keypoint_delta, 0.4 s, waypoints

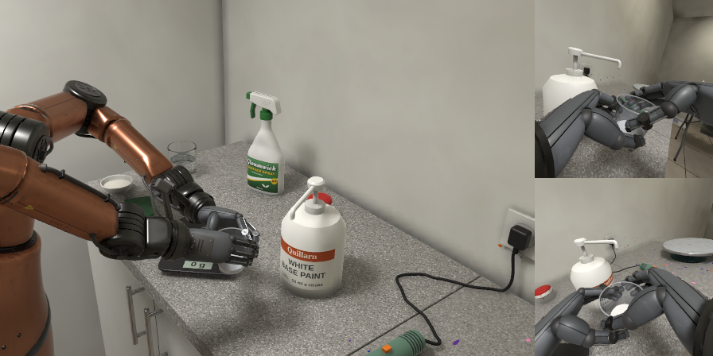R -54 547 822, 34 55 77, 92 -1 -40, 64, tips 12 0 104, 17 77 106, 3 77 105, -11 74 102. L -59 568 827, 14 41 -90, -98 20 -6, 57, tips 12 -7 105, 18 -79 107, 3 -75 105, -11 -74 102. Camera 1575, 1 45 89, 100 -1 0

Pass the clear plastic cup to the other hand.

R500500501487500506516499491t501488499i501512499m500512500r500516500 L500499499514498503486504501t500496500i500498499m500500500r500500500
